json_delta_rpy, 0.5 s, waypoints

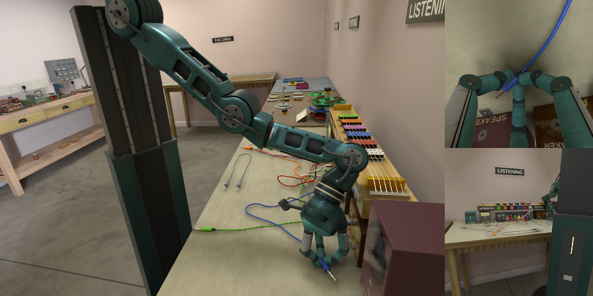R 505 173 16, 7 -2 -100, 22 98 -1, 7, tips 0 -17 153, 8 5 149, -8 5 150. Base. Camera 763 -252 505, -77 52 -38, 59 80 -10

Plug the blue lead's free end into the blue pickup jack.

{"arm": {"position": {"x": -20.0, "y": 8.3, "z": 61.9}, "rotation": {"roll": 1.8, "pitch": -3.7, "yaw": 12.5}, "grip": 0.00, "thumb": {"thumb_x": 0.0, "thumb_y": 18.6, "thumb_z": -8.7}, "index": {"index_x": -14.1, "index_y": -8.0, "index_z": -9.0}, "middle": {"middle_x": 16.2, "middle_y": -9.1, "middle_z": -10.8}}}
